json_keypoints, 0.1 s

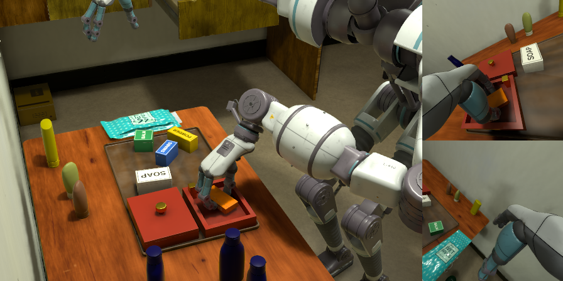R 631 -543 291, 0 0 -100, 100 0 0, 119, tips 21 -14 152, 30 130 154, 6 130 155. L 677 29 45, 0 0 -100, -100 -8 0, 39, tips 22 -27 153, 30 -87 154, 6 -87 155. Base. Camera 1374 920 972, -50 -66 -56, -80 61 0
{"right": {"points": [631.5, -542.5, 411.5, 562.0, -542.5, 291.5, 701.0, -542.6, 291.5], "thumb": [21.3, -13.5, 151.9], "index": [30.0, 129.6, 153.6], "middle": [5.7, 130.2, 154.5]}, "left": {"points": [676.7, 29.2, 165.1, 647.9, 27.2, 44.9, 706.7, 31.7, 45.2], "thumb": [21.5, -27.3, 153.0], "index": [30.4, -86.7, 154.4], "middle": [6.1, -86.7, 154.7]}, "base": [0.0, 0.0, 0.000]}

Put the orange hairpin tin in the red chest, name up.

{"right": {"points": [631.2, -542.6, 411.6, 561.7, -542.6, 291.6, 700.7, -542.7, 291.6]}, "left": {"points": [671.8, 15.5, 192.8, 649.9, 14.9, 72.8, 693.9, 16.8, 72.8], "thumb": [23.0, -48.0, 148.2], "index": [30.0, -73.4, 151.4], "middle": [6.4, -77.8, 152.2]}}
